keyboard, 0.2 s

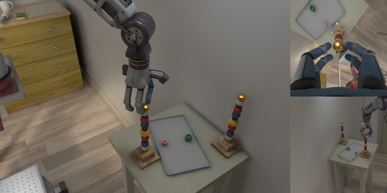R -20 494 583, -1 100 1, -40 0 -92, 34, tips 18 -25 147, 18 25 147, -18 25 146, -18 -25 146. Camera 761, 0 62 78, 100 0 0

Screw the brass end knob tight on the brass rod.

> a1 s6 q20 x7 thumb 0 4 0 index 0 -4 0 middle 0 -3 0 ring 0 4 1
